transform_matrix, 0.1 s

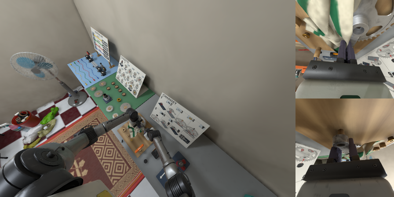R 398 178 40, 10 46 -88, -98 21 0, 22. L 397 268 66, -7 -37 -93, 98 -21 0, 2. Base. Head 35 57. Camera 217 41 949, 44 31 -84, 58 -81 0
right matrix: -0.185 -0.978 0.099 0.398 -0.863 0.210 0.459 0.178 -0.470 0.000 -0.883 0.040; gripper: 0.022
left matrix: 0.192 0.979 -0.073 0.397 0.907 -0.206 -0.368 0.268 -0.375 0.004 -0.927 0.066; gripper: 0.002
base: 0.000 0.000 0.000
head: 0.619 0.999

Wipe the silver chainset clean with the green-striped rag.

right matrix: -0.183 -0.978 0.097 0.399 -0.864 0.207 0.460 0.178 -0.470 0.000 -0.883 0.040; gripper: 0.000
left matrix: 0.191 0.979 -0.073 0.421 0.907 -0.204 -0.367 0.293 -0.375 0.004 -0.927 0.060; gripper: 0.001
head: 0.621 1.000
